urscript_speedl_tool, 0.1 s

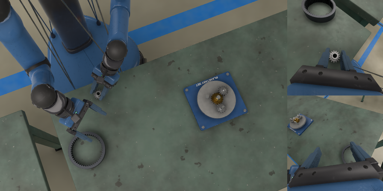R -160 1198 168, 63 71 -32, -45 0 -89, 94. L -172 1350 320, -38 74 -55, -82 0 57, 36. Base. Camera 1387, 1 97 23, 100 -1 0

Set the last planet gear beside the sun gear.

speedl(in_tool([0.000, 0.000, 0.000, 0.00, 0.00, 0.00]), a=5) # right
rq_move(0) # right
speedl(in_tool([0.000, 0.000, 0.000, 0.00, 0.00, 0.00]), a=5) # left
rq_move(162) # left
set_base([0.000, 0.000, 0.00])
